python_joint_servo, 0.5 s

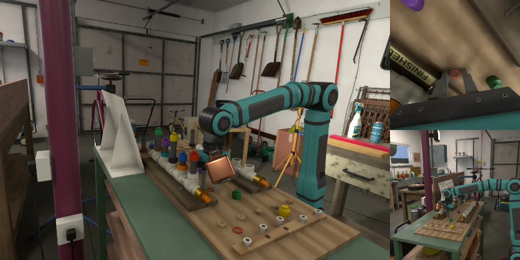R joints 2 2 101 0 76 -56, 674 -24 25, 0 0 -100, -81 59 0, 32. Camera 1126 525 376, -55 -80 -22, -83 55 6
arm.servo_j([0.040, 0.034, 1.768, -0.001, 1.333, -0.984])
arm.gripper.move(0.032)

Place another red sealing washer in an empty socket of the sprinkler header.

arm.servo_j([0.040, 0.034, 1.768, -0.001, 1.333, -0.985])
arm.gripper.move(0.021)
